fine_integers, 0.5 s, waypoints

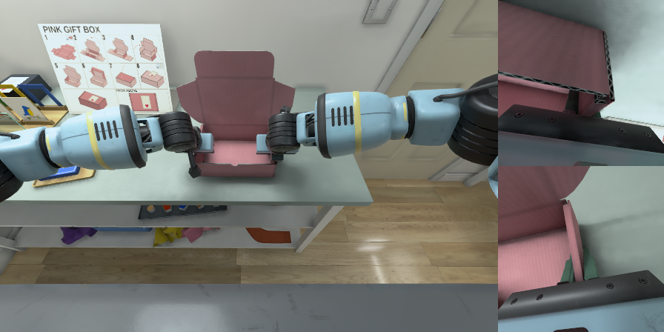R 602 -77 824, 51 0 -86, 0 -100 0, 11. L 609 153 823, 52 -1 -86, 1 100 -1, 9. Base. Head 0 53. Camera 193 0 1287, 60 0 -80, 0 -100 0
60230,-7727,82368,30273,31,8309,1093,60869,15337,82346,171,25979,-131,888,0,0,0,-12,9252

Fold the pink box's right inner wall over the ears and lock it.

65879,-2209,82284,30365,134,8377,2447,65937,20572,82242,-99,25891,-35,2387,-20,-22,-2,-19,9250
